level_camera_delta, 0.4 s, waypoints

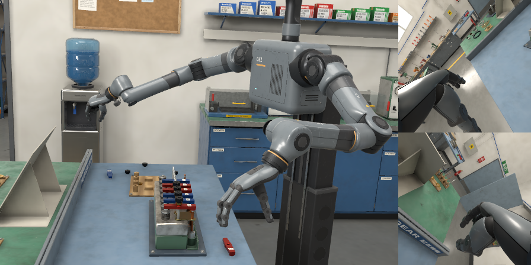R -447 453 2100, -15 90 40, -99 -15 -3, 15, tips 16 24 124, 25 68 125, 6 44 75, -13 40 67. L 134 450 1047, 3 99 -17, 98 1 19, 96, tips 17 13 122, 29 -106 123, 6 -107 125, -18 -107 121. Base. Camera 719, 1 23 97, 100 -5 0

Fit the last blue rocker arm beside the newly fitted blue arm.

R550649491500500500501t500500500i500500500m500500499r500500499 L500500500 B500500500
